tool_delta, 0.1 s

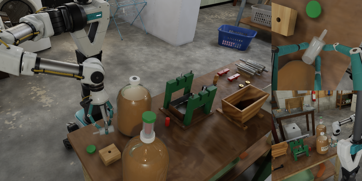R -124 710 678, 12 98 -17, -36 20 91, 34, tips 0 -29 199, 16 13 198, -16 13 198. Camera 750, 1 59 81, 100 -2 0

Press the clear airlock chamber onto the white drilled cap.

R500499497500500500485t500512497i493492497m506493497
